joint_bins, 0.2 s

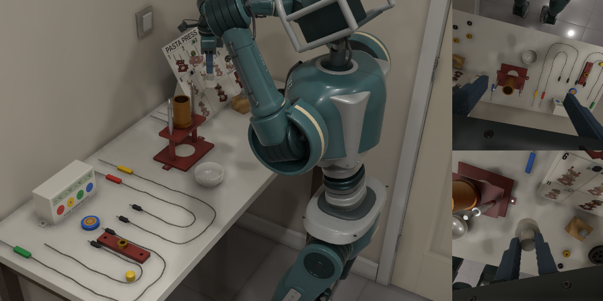R joints 101 37 -94 81 -82 94 13, 535 -210 1102, 0 -1 -100, 51 -86 1, 21. L joints 154 5 -113 70 -26 102 -121, 352 -6 1386, 0 0 -100, 0 100 0, 110. Torso joints 466. Base. Camera -448 1280 2021, 43 -70 -57, -85 -52 0

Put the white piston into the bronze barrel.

138 111 134 116 135 140 135 26 128 128 128 128 128 128 128 255 128 128 128 128
